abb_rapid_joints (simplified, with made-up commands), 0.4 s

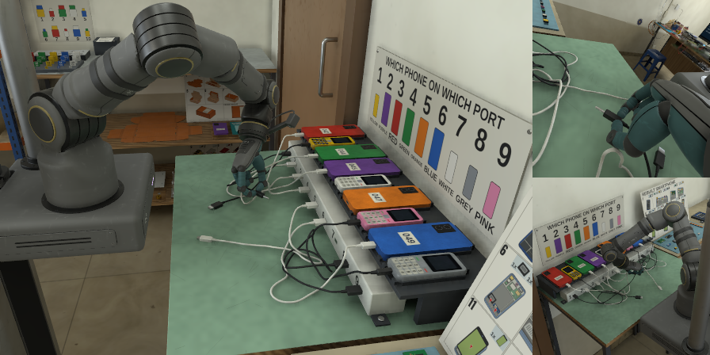R joints 37 53 66 112 114 -100 26, 395 -20 61, 24 -28 -93, -76 -65 0, 0, tips 15 29 91, 15 47 92, 5 38 53. Torso joints 565. Base. Camera 297 -776 502, 14 88 -46, 99 -15 1
MoveAbsJ [36.9,53.5,65.7,112.0,114.3,-99.7,25.8], v10, fine, tool0;
g_MoveTo 0.4;
Set_thumb [14.8,29.3,90.5];
Set_index [15.4,46.6,92.2];
Set_middle [5.3,38.1,52.8];
Set_torso [564.8];
Set_base [0.0,0.0,0.0];

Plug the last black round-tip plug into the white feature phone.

MoveAbsJ [40.5,50.6,68.2,118.0,102.4,-94.8,10.3], v60, fine, tool0;
g_MoveTo 0.0;
Set_thumb [16.7,42.2,84.2];
Set_index [18.7,34.7,84.8];
Set_middle [5.3,38.1,52.7];
Set_base [0.0,-0.1,0.0];
